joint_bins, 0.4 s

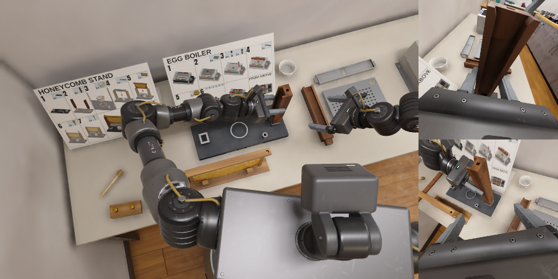R joints 97 44 -118 129 -24 -23 99, 474 -109 288, 35 60 -72, 87 -50 0, 110. L joints 59 36 -96 100 -4 -4 60, 536 20 192, 34 -85 -40, -93 -37 -1, 44. Torso joints 856. Base. Camera 10 161 1284, 32 8 -95, 12 -99 -5

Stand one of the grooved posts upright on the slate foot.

129 128 128 130 128 126 129 255 129 130 129 133 126 125 129 78 128 128 128 128
